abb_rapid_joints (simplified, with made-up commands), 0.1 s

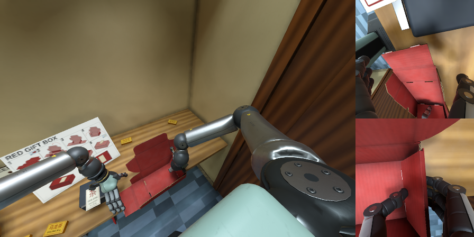R joints 68 48 -104 113 -62 -43 -123, 451 -240 817, 29 -9 -95, 2 -99 10, 25, tips 0 -21 142, 23 22 145, 0 21 145, -23 21 145. L joints 77 26 -106 84 -63 11 -53, 473 79 841, -25 -25 -94, 92 -37 -15, 126, tips 0 89 137, 23 -87 139, 0 -87 139, -23 -87 139. Torso joints 813. Base. Camera 125 -43 1548, 64 -39 -66, -52 -86 0
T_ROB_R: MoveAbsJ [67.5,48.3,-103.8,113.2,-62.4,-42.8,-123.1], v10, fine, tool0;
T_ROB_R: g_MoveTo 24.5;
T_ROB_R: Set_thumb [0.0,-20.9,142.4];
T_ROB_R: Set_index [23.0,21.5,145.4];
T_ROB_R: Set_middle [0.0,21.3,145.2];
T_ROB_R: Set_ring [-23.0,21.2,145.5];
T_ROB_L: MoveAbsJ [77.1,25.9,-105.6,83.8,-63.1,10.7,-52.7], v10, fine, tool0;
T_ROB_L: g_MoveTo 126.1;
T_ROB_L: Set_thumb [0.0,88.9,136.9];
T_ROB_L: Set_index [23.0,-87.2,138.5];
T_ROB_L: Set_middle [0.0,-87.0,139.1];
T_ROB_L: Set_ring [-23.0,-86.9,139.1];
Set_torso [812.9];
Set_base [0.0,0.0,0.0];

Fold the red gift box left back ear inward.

T_ROB_R: MoveAbsJ [67.2,47.9,-104.1,112.1,-61.8,-42.6,-124.1], v50, fine, tool0;
T_ROB_R: g_MoveTo 9.7;
T_ROB_R: Set_thumb [0.0,5.4,130.2];
T_ROB_R: Set_index [23.0,6.4,141.2];
T_ROB_R: Set_middle [0.0,7.1,141.1];
T_ROB_R: Set_ring [-23.0,10.0,142.1];
T_ROB_L: MoveAbsJ [75.6,22.2,-105.5,81.4,-62.1,9.5,-51.3], v200, fine, tool0;
T_ROB_L: Set_thumb [0.0,88.7,137.0];
T_ROB_L: Set_index [23.0,-86.6,138.3];
T_ROB_L: Set_middle [0.0,-86.5,139.0];
T_ROB_L: Set_ring [-23.0,-86.4,139.0];
